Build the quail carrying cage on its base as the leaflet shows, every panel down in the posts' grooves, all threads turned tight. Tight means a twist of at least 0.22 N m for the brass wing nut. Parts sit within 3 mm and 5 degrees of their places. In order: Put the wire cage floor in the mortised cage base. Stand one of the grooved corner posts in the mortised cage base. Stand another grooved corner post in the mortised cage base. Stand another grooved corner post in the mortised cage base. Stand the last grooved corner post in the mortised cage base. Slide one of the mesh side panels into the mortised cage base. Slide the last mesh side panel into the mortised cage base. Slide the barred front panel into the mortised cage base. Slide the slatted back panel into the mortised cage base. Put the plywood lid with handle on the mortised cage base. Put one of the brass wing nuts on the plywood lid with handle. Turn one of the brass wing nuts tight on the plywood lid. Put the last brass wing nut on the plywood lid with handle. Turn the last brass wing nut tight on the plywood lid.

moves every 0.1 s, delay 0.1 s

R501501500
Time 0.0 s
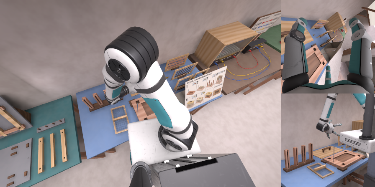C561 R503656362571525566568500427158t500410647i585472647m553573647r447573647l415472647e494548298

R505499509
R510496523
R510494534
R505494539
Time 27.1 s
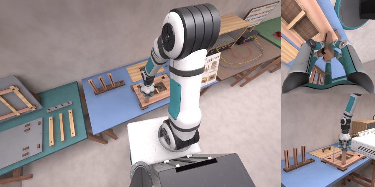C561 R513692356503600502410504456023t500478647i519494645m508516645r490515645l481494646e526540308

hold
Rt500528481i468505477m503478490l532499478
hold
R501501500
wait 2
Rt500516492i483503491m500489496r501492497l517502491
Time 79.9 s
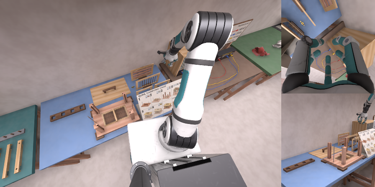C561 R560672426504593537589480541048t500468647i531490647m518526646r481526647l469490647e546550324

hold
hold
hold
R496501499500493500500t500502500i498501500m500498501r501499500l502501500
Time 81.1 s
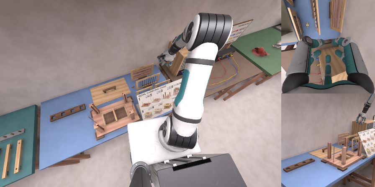C561 R550673425482593531552482584045t500470647i529491647m518524647r482525646l471490647e548552326

R484503494499469500500
R484502493499469501500
R485502492499469500500
R486502491499469500500
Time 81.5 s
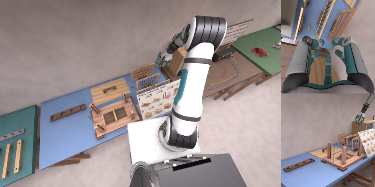C561 R541674422468594515502484599045t500469647i529490647m518524647r482525646l471490647e548556330

R486503490499470500500
R487503490501471499500
R487503488504471498500
R489502487507472498500
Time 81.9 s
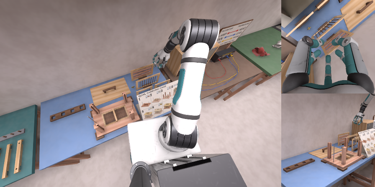C561 R535674417466594499456485589045t500469647i529490647m518524647r482525646l471490647e546559334

R490502487508473498500
R490503487508473497500
R491503487509474496500
R491503487508474495500
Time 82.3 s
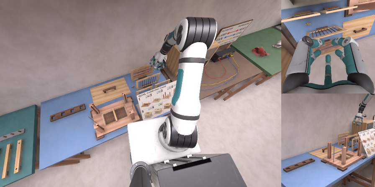C561 R530676412470595496423478560045t500469647i529490647m518524647r482525646l471490647e543557332

R491504486507474494500
R491505486506474493500
R491505486504473492500
R491506486502473492500
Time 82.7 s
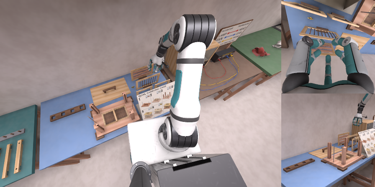C561 R526677406480598497404481522045t500469647i529490647m518524647r482525646l471490647e539553328

R492507486500473492500
R492508487500473492500
R491508487499473492500
R491508487497473492500
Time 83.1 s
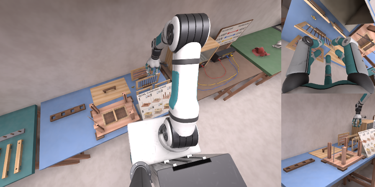C561 R523680401495600494402493479045t500469647i529490647m518524647r482525646l471490647e533552327

R492509488496474492500
R492510489496474493500
R491511489496473493500
R491512489495472494500
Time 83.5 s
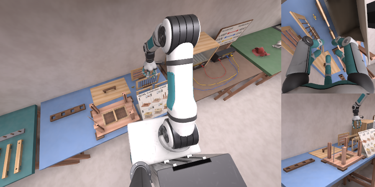C561 R519684395510599489419502442045t500469647i529490647m518524647r482525646l471490647e527554328

R492512489495472495500
R492512490496471495500
R491512490496471496500
R491513490497471497500
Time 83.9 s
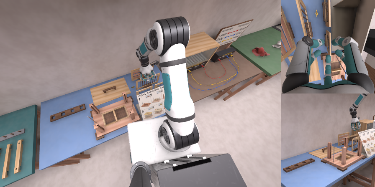C561 R516689391524597490452502412045t500469647i529490647m518524647r482525646l471490647e521556329

R492513490498470497500
R492513490498470498500
R492513489499470499500
R493513490500471500500
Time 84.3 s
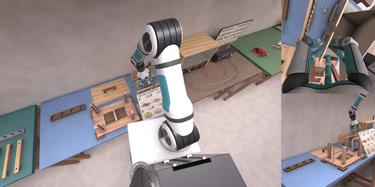C561 R512694387531595498497499400045t500469647i529490647m518524647r482525646l471490647e516557328

R494512492500474500500
R496509494500481500500
R497506496501488501500
R499504498501494501500
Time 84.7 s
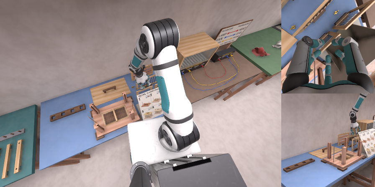C561 R509699384530595510535499406045t500469647i529490647m518524647r482525646l471490647e513556326

R501502498
hold
hold
hold
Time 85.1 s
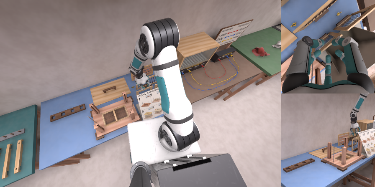C561 R508700384529595512540500408045t500469647i529490647m518524647r482525646l471490647e513556326

R502512497499500500500
R502524494497500499500
R502528496
R501525498
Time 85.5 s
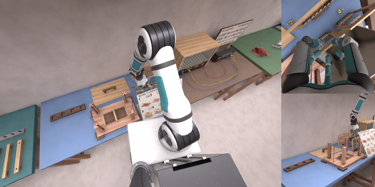C561 R508705383529595510540497408045t500469647i529490647m518524647r482525646l471490647e512559328

R501519499
R501513499
R501506499
R501502499
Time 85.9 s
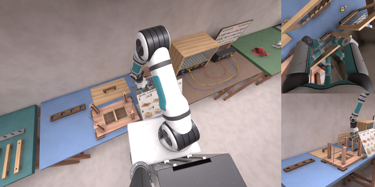C561 R509714382530595509540497408045t500469647i529490647m518524647r482525646l471490647e510565333

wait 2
Rt500504500i497501500m497497500r502497500l504501500
Rt500505500i495502500m497496500r503496500l505502500
Rt500505500m497496500l506502500
Rt500505500i495502500m497496500r503496500l506502500
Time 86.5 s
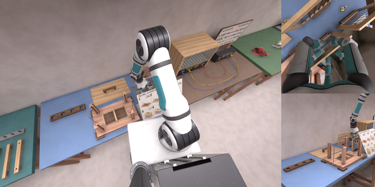C561 R509714382529595510540497408040t500472647i527491647m517522647r484523647l473491647e510565333

Rt500505500i495502500m497496500r503496500l506502500
Rt500505500i495502500m497496500r503496500l506502500
Rt500505500i495502500m496496500r503496500l506502500
Rt500505500i495502500m496496500r503496500l506502500
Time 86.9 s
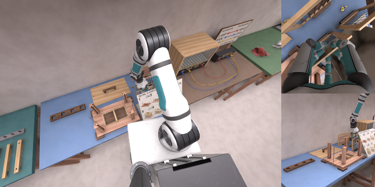C561 R509714382529595510540497408030t500478647i522493647m514519647r487519647l479493647e510565333

Rt500505500i495501500m496495500r503496500l506502499
Rt500505500i494502500m497495500r503495500l506502500
Rt500505499i494502499m500499499r500499499l506502499
Rt500505500i494503499r500500499l506503499
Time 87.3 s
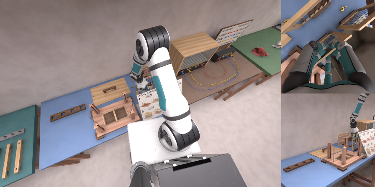C561 R509714382529595510540497408019t500484647i516494647m510515648r490515647l486494647e510565333

Rt500505500i494503499l507504499
Rt500505500i494503499l507503499
Rt500506500i494503499l508503501
Rt500506499i492503501l508503500
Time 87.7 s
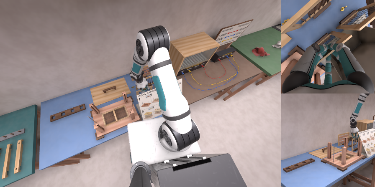C561 R509714382529595510540497408017t500489647i512496648m511516647r490516647l489496649e510565333

Rt500503498i492503500m499497499r500497499l508503498
Rt500505496i493502495m497494497r503494497l510503493
Ri493502493
hold
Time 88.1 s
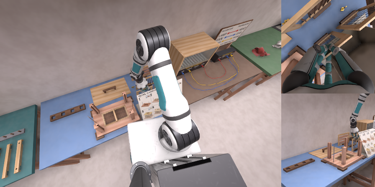C561 R509714382529595510540497408017t500490648i509497650m510517647r490517647l491498651e510565333

Ri494502495l508503494
Ri494502496l508503495
hold
R500496499t500504498i495502497l507503496
R500487499t500503498
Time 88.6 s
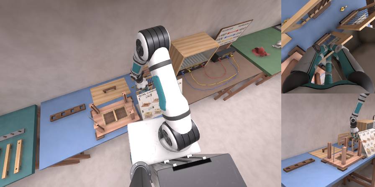C561 R509714382529595510540497408016t500490647i510497648m510516647r490516646l491498649e510565333

R501476499
R501465499l507504496
R498457499
R495451497t500503498
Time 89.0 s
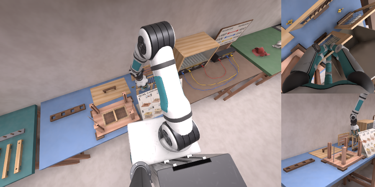C561 R509704382529595510540497408016t500490647i510497648m510516647r490516646l491498649e512558327

R492449496
R488449494l506504496
R482451492t500503498i496503497
R477454490500501500500
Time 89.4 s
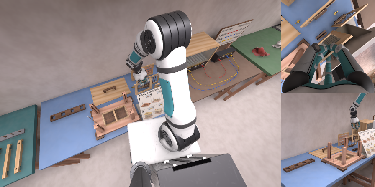C561 R505681381529595510540498408016t500490646i510497648m510516647r490516646l491498649e517546314

R472459488500507500500
R466464485499518500500i496503497
R461470483499525500500
R458476480500527500500
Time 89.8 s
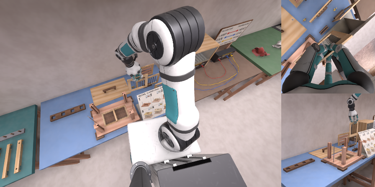C561 R492662375530595506528498404016t500490646i510497647m510516647r490516646l491498649e517540304

R457482477500528500500l505505496
R457487474500528500500t500502498
R457492471500528500500
R458496469500528500500l505505497
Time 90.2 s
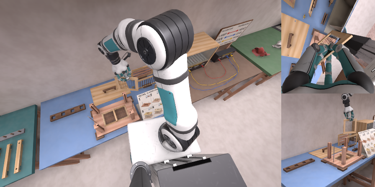C561 R473653365530595494486499401016t500490646i510497647m510516647r491517646l491498648e511541302

R459499467500528500500
R461503465500528500500
R462505465500528500500
R462507465500528501500
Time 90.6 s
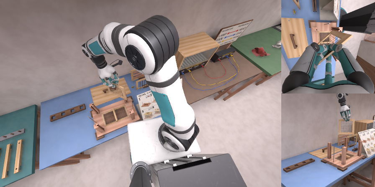C561 R456651352527595484451499413016t500490645i510497647m510516647r491517647l491498648e504544301

R461508465500528501500
R460508466500528500500
R460508467500524500500
R460509467500518501500i497503498
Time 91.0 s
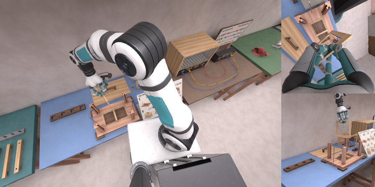C561 R436654335517595475417500445016t500490645i510497647m510516647r491517647l491498648e498546299

R460508469500511501500
R462507471
R468506477
R479505484
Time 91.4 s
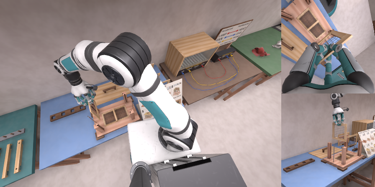C561 R417657321513595472408501460016t500490645i510497647m510516647r491517646l491498648e489550296

R489503491
R496501497
hold
Rl504505497
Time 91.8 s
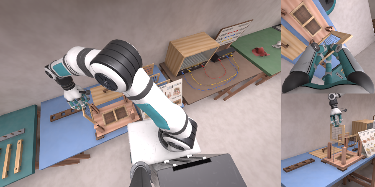C561 R411658316512595472408500460016t500490645i510497647m510516647r491517647l491498648e485553295

hold
R501500499
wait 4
Ri497504498
R502501500
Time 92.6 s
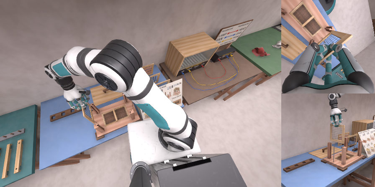C561 R411658316512595472408500461016t500490645i510497647m510516647r491517646l491498648e485553295

hold
R502500500l504506497
hold
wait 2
Rt500502499
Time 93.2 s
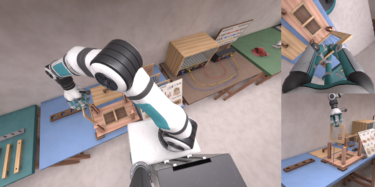C561 R411658316512595472408500461016t500490645i510497647m510516647r491517647l491498648e486553295

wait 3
Rt500502498i497504497
R502504499500501500500
R503512498501503501500
R503516498502503501500
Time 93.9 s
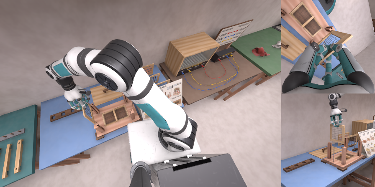C561 R411660316512595472408500462017t500489645i510497647m510516647r491517647l491498648e486553295

R502514498
R501511499500501500500
R501509500
R501506500
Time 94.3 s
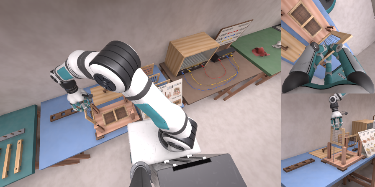C561 R411665316511596473407500464017t500489645i510498647m510516647r491517646l491498648e485554295

Rr501494498
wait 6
Ri497503498
R501500500
R501492500
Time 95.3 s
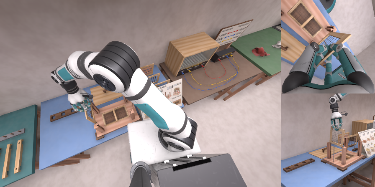C561 R411666315510596473407500464017t500489645i510498647m510516647r491517647l491498648e484554295

R502484500
R502483500
R501488500
R501494500
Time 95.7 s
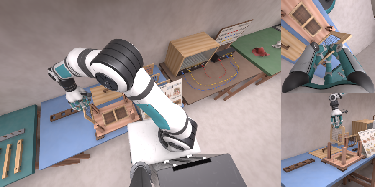C561 R411660316510596473407500464017t500489645i510498646m510516647r491517647l491498648e486552294

R501498499
Rl504505497
hold
R501500500
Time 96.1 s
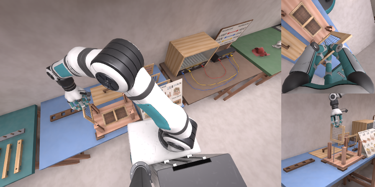C561 R411659315510596473407500464017t500489645i510498646m510516647r491517647l491498648e486552294

Ri496503498
hold
hold
hold
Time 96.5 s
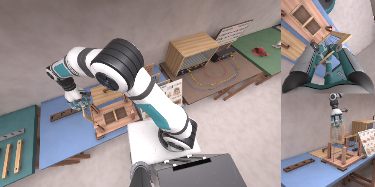C561 R411659316511596473407500464017t500489645i510498647m510516647r491517647l491498648e486552294

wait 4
R502508499499500500500i497503498
R501515499498500499500
R501515499
R501511499
